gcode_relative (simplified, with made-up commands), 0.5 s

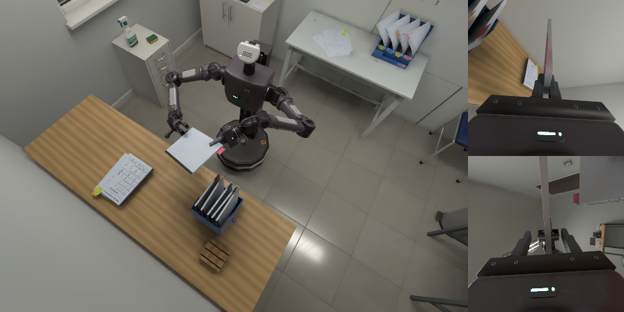R 586 -117 1107, 36 81 46, 7 47 -88, 61. L 626 66 1204, 77 -58 -27, -6 -47 88, 9. Base. Camera 1116 398 2256, -41 -18 -89, -46 89 3

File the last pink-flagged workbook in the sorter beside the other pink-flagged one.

T1 G91 G1 X-23.5 Y-64.3 Z-41.4 A-0.4 B-0.2 C-3.0 S61.3
T2 G91 G1 X1.8 Y9.3 Z12.5 A6.7 B-3.3 C1.3 S0.0
